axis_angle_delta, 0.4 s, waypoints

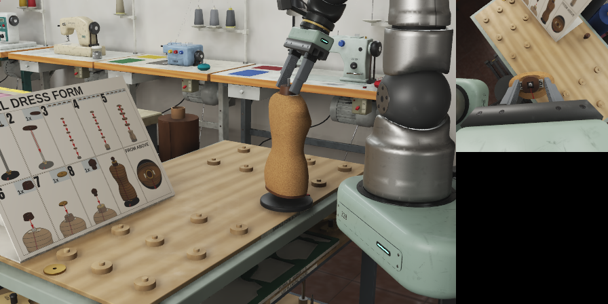R 138 -321 273, 45 6 -89, 13 -99 0, 51. Base. Camera 580 881 492, -24 -93 -27, -97 25 -1

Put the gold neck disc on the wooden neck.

position: 0.1 0.1 1.7; rotation: 0.36 0.36 0.86 0.6
base: 0.0 0.0 0.0
